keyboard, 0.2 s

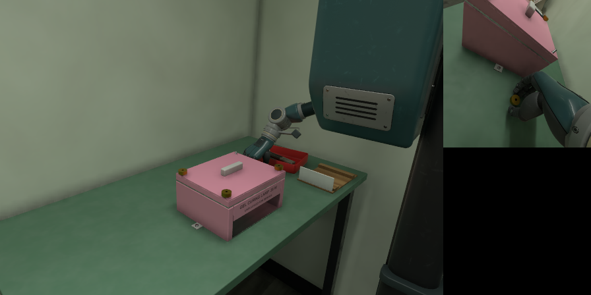R 142 504 1028, 0 100 -1, -82 -1 -57, 32, tips 15 24 125, 21 70 126, 4 70 126, -12 71 122, -28 72 109. Camera 1322, 1 36 93, 100 -3 0

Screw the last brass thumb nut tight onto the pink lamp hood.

> x9 thumb 0 3 0 index 0 -4 0 middle 0 -4 0 ring 0 -3 0 little 0 -4 0
